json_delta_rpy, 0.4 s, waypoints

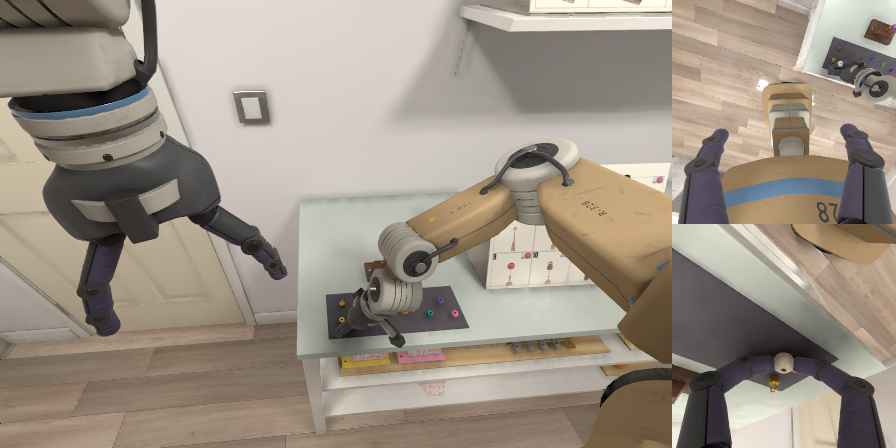R 381 -198 8, 36 11 -93, -30 95 0, 16, tips 0 -17 130, 0 16 130. L 284 23 383, 0 0 -100, 0 -100 0, 126, tips 0 75 146, 0 -74 147. Base. Camera 95 -35 607, 68 -29 -67, -40 -92 0

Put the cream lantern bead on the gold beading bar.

{"right": {"position": {"x": 56.3, "y": -79.1, "z": 121.1}, "rotation": {"roll": 0.1, "pitch": -0.1, "yaw": 1.3}, "grip": 0.01, "thumb": {"thumb_x": 0.0, "thumb_y": 2.9, "thumb_z": -1.5}, "index": {"index_x": 0.0, "index_y": -4.8, "index_z": -1.9}}, "left": {"position": {"x": -0.1, "y": -0.1, "z": 0.0}, "rotation": {"roll": 0.0, "pitch": -0.1, "yaw": 0.0}}}
